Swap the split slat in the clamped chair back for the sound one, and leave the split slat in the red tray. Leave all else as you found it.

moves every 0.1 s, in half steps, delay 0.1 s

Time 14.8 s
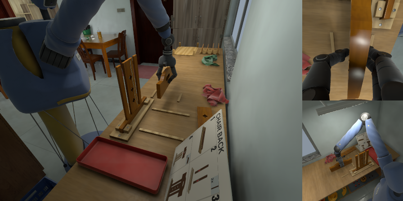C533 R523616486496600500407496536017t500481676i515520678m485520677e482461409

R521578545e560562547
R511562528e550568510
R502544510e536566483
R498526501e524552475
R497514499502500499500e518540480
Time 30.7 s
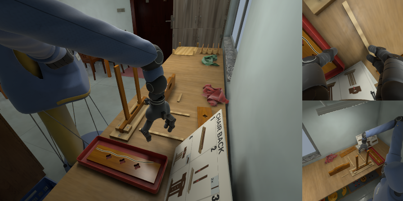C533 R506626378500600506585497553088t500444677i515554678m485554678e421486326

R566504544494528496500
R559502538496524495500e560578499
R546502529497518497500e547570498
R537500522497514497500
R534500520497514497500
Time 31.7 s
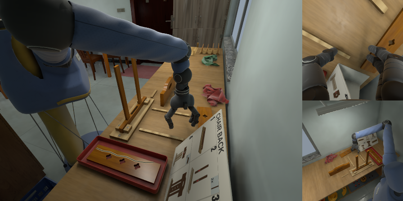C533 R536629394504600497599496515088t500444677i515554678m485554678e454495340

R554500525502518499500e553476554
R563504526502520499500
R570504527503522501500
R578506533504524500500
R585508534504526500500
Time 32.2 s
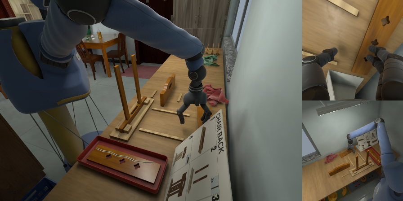C533 R551630400502600497600498498088t500444677i515554678m485554678e467490354

R574512528504524500500
R556512520504520500500
R530506509504512498500
hold
hold
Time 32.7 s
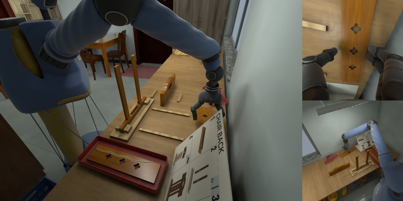C533 R569634407500600500598500478088t500444677i515554678m485554678e480494367

R496496502500500500500
hold
Rt500499500i500501500m500501500
R498498501t500495500i500505500m500505500
R499502498499500498500
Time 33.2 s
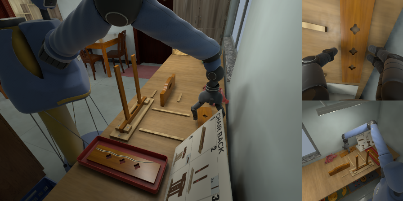C533 R569634407500600500598500478088t500444677i515554678m485554678e480494367

R499506498
R499506498
R502506499
R500506500
R498508501
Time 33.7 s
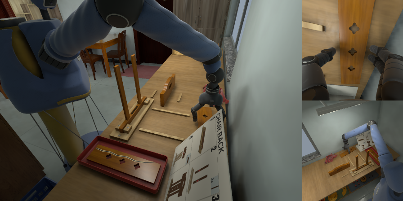C533 R570636406500600500598500478097t500440677i515559678m485559678e481495367

R497508499
R497508499
R498506501
R498506501
R498506501
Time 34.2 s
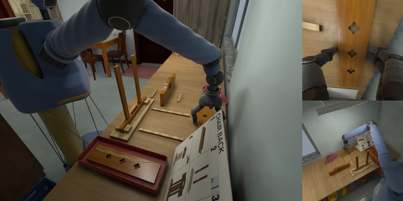C533 R570639406500600500598500478097t500440677i515559678m485559678e481497368

R496508502
R498496501
R496496502
hold
hold
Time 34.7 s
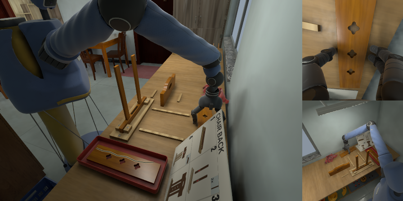C533 R570641406500600500598499478097t500439677i515559678m485559678e482497368

hold
R498496501
hold
R497498503
R497502503
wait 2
Rt500507500i500494500m500494500
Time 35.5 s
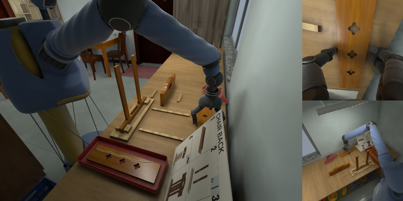C533 R570641406501600499598499478098t500439677i515559678m485559678e482497368

Rt500513500i500488500m500488500
hold
Ri500489500m500489500
R497504499499500498500t500499500i500499500m500499500
Rt500509499i500492499m500493499
Rt500520498i500485499m500486499
Rt500528496i500480498m500480498
Ri500480498
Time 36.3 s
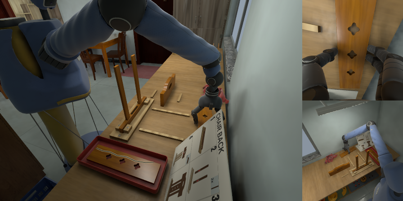C533 R570640407501600500598499478081t500447676i515550678m485550678e482497368

Rt500529495i500478497m500478497
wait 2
R497488499
R496470500500500500500
R493450503504498500500
R484438504508494503500
R470436506516488508500
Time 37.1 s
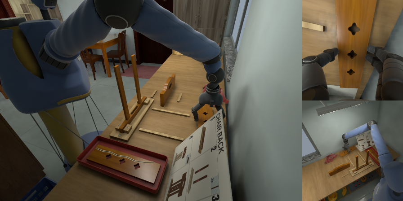C533 R569634407500600502598500479080t500448676i515550678m485550678e480495366

R457440511522482512500
R449444512526480515500
R445446514528480515500
R442448517528482515500
R437450520528482515500
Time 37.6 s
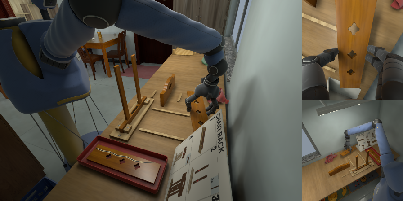C533 R557620410487597523599514497080t500448676i515550678m485550678e470493356

R433452521530482516500
R430454520530482516500
R429458523529482514500
R426460526529482514500
R424464525530480516500
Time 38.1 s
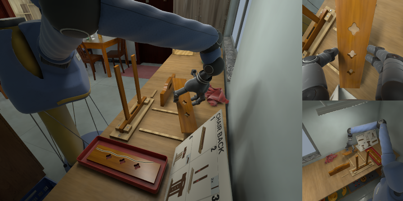C533 R538608417471585544596523519080t500448676i515550678m485550678e460496345

R425468522530480516500
R429472521528480516500
R431474517528480515500
R433476517528480515500
R435478516528478516500
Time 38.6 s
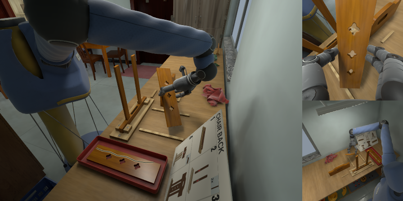C533 R519600422452567557587526542080t500448676i515550678m485550678e456499340

R440480512527478517500
R442480511526478515500
R442480511526478515500
R444478510526476515500
R445480509526476515500
